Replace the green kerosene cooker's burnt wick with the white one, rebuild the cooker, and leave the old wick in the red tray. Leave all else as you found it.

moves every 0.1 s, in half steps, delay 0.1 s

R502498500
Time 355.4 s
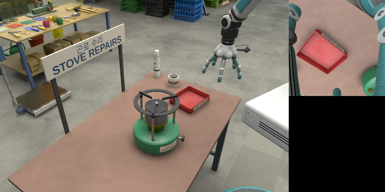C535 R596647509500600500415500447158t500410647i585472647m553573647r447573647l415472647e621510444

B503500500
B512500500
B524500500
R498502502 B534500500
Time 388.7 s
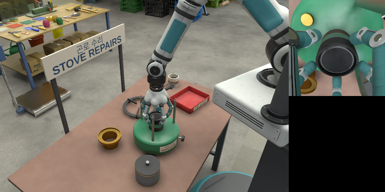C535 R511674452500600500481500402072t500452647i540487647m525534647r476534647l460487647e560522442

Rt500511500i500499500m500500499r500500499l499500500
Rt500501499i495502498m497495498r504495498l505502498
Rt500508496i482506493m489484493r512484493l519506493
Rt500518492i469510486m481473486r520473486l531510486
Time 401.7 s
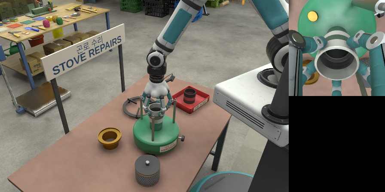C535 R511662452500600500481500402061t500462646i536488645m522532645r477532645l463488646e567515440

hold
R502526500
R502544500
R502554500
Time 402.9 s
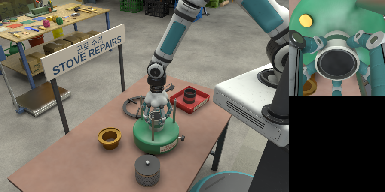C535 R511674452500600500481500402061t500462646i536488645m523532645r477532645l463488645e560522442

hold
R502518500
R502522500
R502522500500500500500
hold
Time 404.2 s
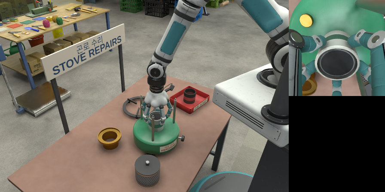C535 R511674452500600500481500402066t500460646i538488646m524534646r476533646l461487646e560522442

R502494500t500492500i507498500m504505500r496506500l493498500
R502480500t500488501i512496501m507509501r493509501l488496501
R502464500t500487501i512496501m507510501r492510501l488496501
R502438500t500488501i511496501m507510501r493510501l489496501
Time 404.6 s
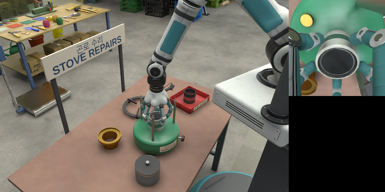C535 R511672452500600500481500402079t500453646i545486646m528538646r472538646l456486646e561521442

R502414500t500489500i510496500m507510500r493509500l489496500
R502400500t500489500i511496500m507510500r493509500l489496500
R502398500t500489500i511496500m507510500r493510500l489496500
R494410498500506500500t500489500i511497500m507509500r493510500l489496500
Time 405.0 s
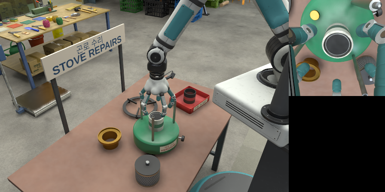C535 R511656452500600500481500402108t500438647i558481647m537550647r463550647l442481647e572512439

R482426497500510500500t500489500i511497500m507509500r493510500l489497500
R457444492500514498500t500491500i510497500m505507500r495508500l491497500
R433460490500518498500r497504500
R413484489500520500500
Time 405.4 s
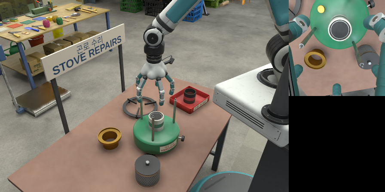C535 R506639452500600500474500403136t500424647i572477647m545561647r455562647l429477647e580507437

R403502488500520502500
R401522486500520500500
R405536486500522500500
R413550487500522502500
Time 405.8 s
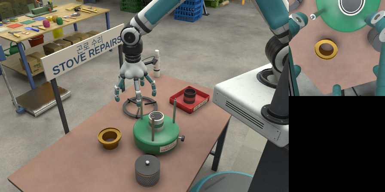C535 R486639449501600501460501409140t500422647i575476647m546563647r454563647l426476647e567515437

R419560489500522502500
R429572490500522502500
R439582492500520502500
R451590493500518504500
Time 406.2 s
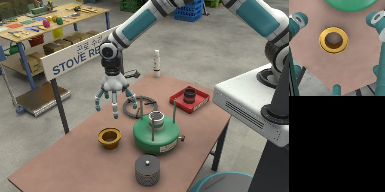C535 R465654446501600501443501418140t500422647i575476647m546563647r454563647l426476647e547536437

R464596494500516504500
R476596495500510502500
R486592497500506502500
R494572498500504502500
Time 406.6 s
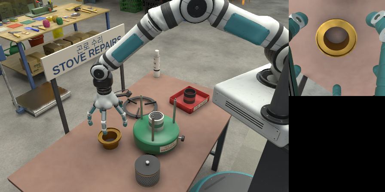C535 R458673445501600500436501424140t500422647i575476647m546563647r454563647l426476647e540549437

R500548500
R502522500
hold
hold
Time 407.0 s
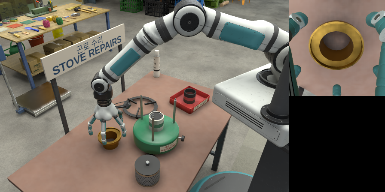C535 R457685444501600500434501425140t500422647i575476647m546563647r454563647l426476647e536558437

hold
R504506502t500505500i498500500m499498500r501498500l502501500
R504516502t500509500i495502500m497495500r503495500l505502500
R504526500t500511500i492503500m495493500r505493500l508503500
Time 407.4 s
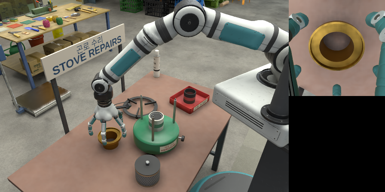C535 R457686445500600500434501425137t500425647i574476647m545562647r455562647l427476647e536558437

R504530500t500509500i490503500m494492500r506492500l510503500
R504526500i490503500m494492500r507491500l510503500
R504518500t500503500i490503500m494491500r507491500l510503500
R502508500t500504500i490503500m494491500r507491500l510503500
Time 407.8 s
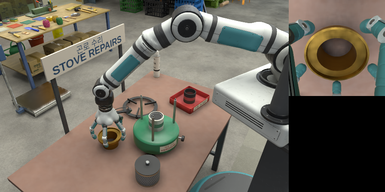C535 R457693445500600500434501425111t500435647i561480647m537551647r463551647l440480647e535563437

Rt500505500i491503500m494493500r503497500l508503500
Rt500507500i501500500m500501500r499502500l498500500
Rt500498500i497501499m497497499r503497499l504502499
Rt500504499i488504498m492489498r509487498l514505498
Rt500510499i479507497m486480496r514479496l523507496
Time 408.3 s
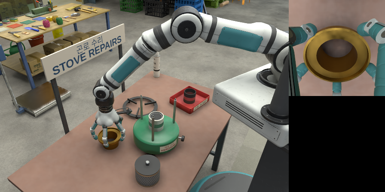C535 R457693445500600500434500425106t500438647i558481647m536549647r465549647l442481647e535563437

Rt500514499i477508497m485480496r515480496l524508496
Ri477509497
R502494498m486482497r514482497
R502482498
R502462500
R504436500500496502500
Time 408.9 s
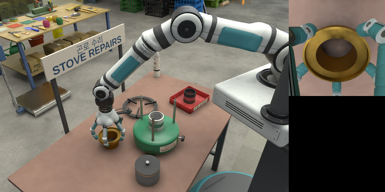C535 R457691445500600501434501425103t500439647i557481647m535547646r466547646l444481646e535561437

R506414500500494500500
R510400501500490500500
R514396501500486500500
R520396503500486500500
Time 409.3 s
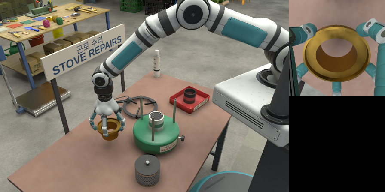C535 R458676445500600501438500422103t500439647i557481647m535547646r466547646l444481646e539550437

R526398502500484498500
R534400504500482498500
R542404506500480500500
R554410507500480500500
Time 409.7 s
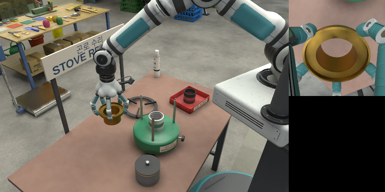C535 R465651446500600501450500414103t500439647i557481647m535547646r466547646l444481646e552530437

R564418506500480500500
R575430508500480498500
R585444509500480498500
R595462512500482498500
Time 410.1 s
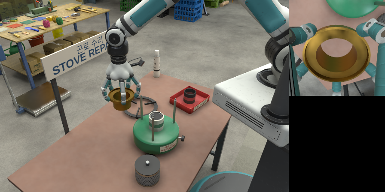C535 R477636447499600500462500408103t500439647i557481647m535547646r466547646l444481646e563518436

R601480512500482500500
R601504512500484500500
R595524510500486498500
R579542509500490498500
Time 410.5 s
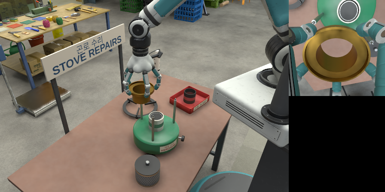C535 R498632450499600500475500403103t500439647i557481647m535547646r466547646l444481646e579508436

R558554507500492498500
R536550504
R516540501
R506520502
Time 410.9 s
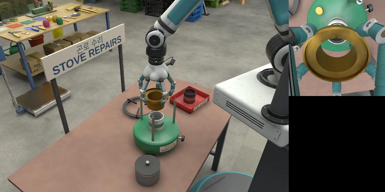C535 R511643452500600500481500402103t500439647i557481647m535547646r466547646l444481646e580507437

hold
hold
hold
R502516500
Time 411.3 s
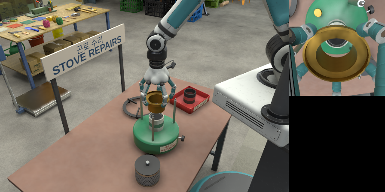C535 R511646452500600500481500402103t500439647i557481647m535547646r466547646l444481646e579508438

R502534500
R502540500
R502536500500500502500
R502528500i478510497m485482497r514481497l523509497
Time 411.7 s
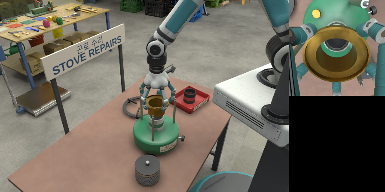C535 R511652452500600500481500402103t500439647i557481647m535547646r466547646l444481646e574510439

R502522500
R502522500
R502528500
R502534500
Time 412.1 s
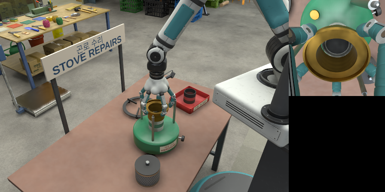C535 R511658452500600500481500402103t500439647i557481647m535547646r465547647l444481647e570513440

R502540500
R502544500
R502544500
R502532500
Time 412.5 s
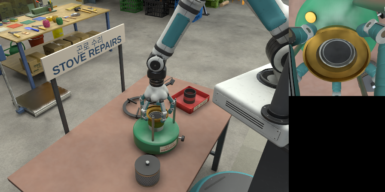C535 R511668452500600500481500402103t500439647i557481647m535547646r465547647l444481647e564518441

R502520500
R504512500t500512499m486480496r515481496l523510496
R504508500
hold
